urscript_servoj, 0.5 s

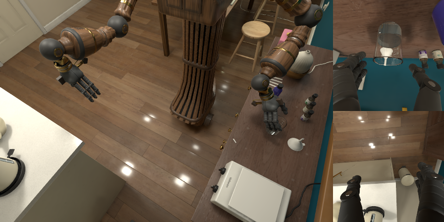R joints 53 0 61 0 -114 -90, 699 -236 1114, 0 0 -100, 0 100 0, 126, tips 0 -75 145, 23 74 147, 0 74 147, -23 74 147. L joints -36 52 109 -2 -77 21, 290 619 909, 12 70 -71, -98 17 0, 100, tips 0 58 146, 23 -59 147, 0 -59 147, -23 -59 147. Torso joints 917. Camera 919 423 1750, -41 -34 -85, -52 85 -9
servoj([0.9208, -0.0003, 1.0702, -0.0001, -1.9914, -1.5701]) # right
rq_move(0) # right
set_thumb([0.000, -0.075, 0.145]) # right
set_index([0.023, 0.074, 0.147]) # right
set_middle([0.000, 0.074, 0.147]) # right
set_ring([-0.023, 0.074, 0.147]) # right
servoj([-0.6355, 0.9072, 1.8969, -0.0383, -1.3517, 0.3706]) # left
rq_move(53) # left
set_thumb([0.000, 0.058, 0.146]) # left
set_index([0.023, -0.059, 0.147]) # left
set_middle([0.000, -0.059, 0.147]) # left
set_ring([-0.023, -0.059, 0.147]) # left
set_torso([0.917])

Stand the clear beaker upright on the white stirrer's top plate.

servoj([-0.5573, 0.7583, 1.7622, -0.1460, -1.2588, 0.2813]) # left
rq_move(68) # left
set_thumb([0.000, 0.056, 0.145]) # left
set_index([0.023, -0.055, 0.146]) # left
set_middle([0.000, -0.055, 0.146]) # left
set_ring([-0.023, -0.055, 0.146]) # left
